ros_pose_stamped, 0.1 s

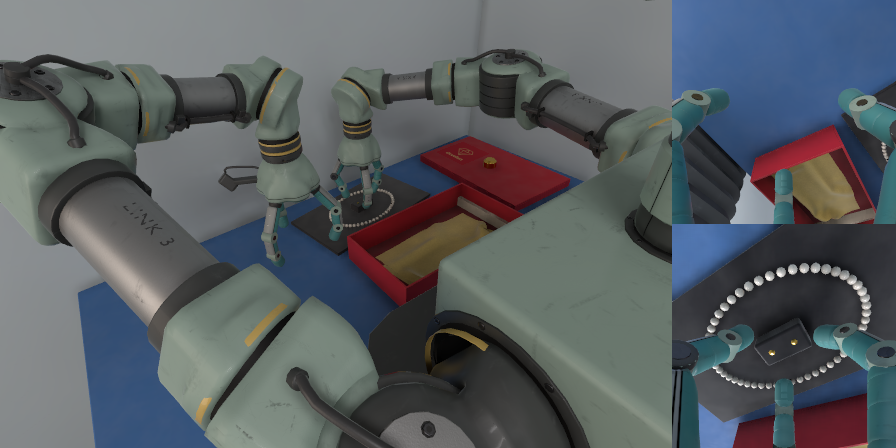R 629 -147 45, 0 0 -100, -76 -65 0, 58, tips 0 -37 147, 32 18 146, -32 19 147. L 463 89 139, -1 0 -100, 100 1 -1, 100, tips 0 58 147, 50 -29 147, -50 -29 147. Base. Camera -33 278 539, 71 -38 -59, -52 -85 -9
right_pose: {position: {x: 0.6291, y: -0.1465, z: 0.0449}, orientation: {x: 0.907, y: -0.421, z: -0.001, w: 0.000}}
right_gripper: {position: 0.0580}
right_thumb: {thumb_x: 0.0000, thumb_y: -0.0371, thumb_z: 0.1469}
right_index: {index_x: 0.0317, index_y: 0.0183, index_z: 0.1464}
right_middle: {middle_x: -0.0322, middle_y: 0.0188, middle_z: 0.1467}
left_pose: {position: {x: 0.4629, y: 0.0894, z: 0.1387}, orientation: {x: -0.703, y: -0.711, z: 0.005, w: 0.004}}
left_gripper: {position: 0.0997}
left_thumb: {thumb_x: 0.0000, thumb_y: 0.0579, thumb_z: 0.1468}
left_index: {index_x: 0.0501, index_y: -0.0290, index_z: 0.1468}
left_middle: {middle_x: -0.0500, middle_y: -0.0290, middle_z: 0.1466}
base: {forward: 0.0000, left: 0.0000, turn_left: 0.000}

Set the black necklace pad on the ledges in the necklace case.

right_pose: {position: {x: 0.6294, y: -0.1469, z: 0.0244}, orientation: {x: 0.907, y: -0.421, z: -0.001, w: 0.000}}
right_thumb: {thumb_x: 0.0000, thumb_y: -0.0372, thumb_z: 0.1469}
right_index: {index_x: 0.0317, index_y: 0.0181, index_z: 0.1463}
right_middle: {middle_x: -0.0323, middle_y: 0.0188, middle_z: 0.1466}
left_pose: {position: {x: 0.4631, y: 0.0892, z: 0.1385}, orientation: {x: -0.703, y: -0.711, z: 0.005, w: 0.004}}
left_gripper: {position: 0.1003}
left_thumb: {thumb_x: 0.0000, thumb_y: 0.0582, thumb_z: 0.1468}
left_index: {index_x: 0.0507, index_y: -0.0293, index_z: 0.1465}
left_middle: {middle_x: -0.0503, middle_y: -0.0291, middle_z: 0.1465}
base: {forward: 0.0000, left: 0.0002, turn_left: 0.000}
